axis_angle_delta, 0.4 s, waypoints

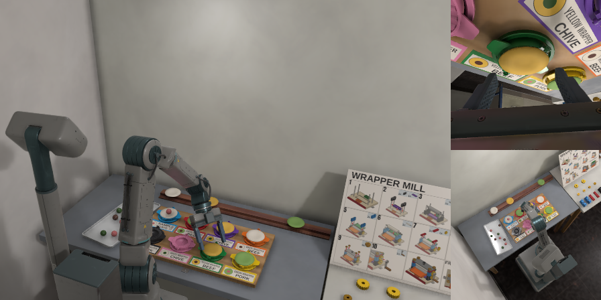R 356 -143 65, -38 -46 -81, 77 -64 0, 81. Base. Camera -743 -559 1071, 84 29 -46, 34 -94 3

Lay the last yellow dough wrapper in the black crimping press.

position: 7.4 3.0 2.5; rotation: 0.38 -0.25 0.89 16.0
base: 0.0 0.0 0.0
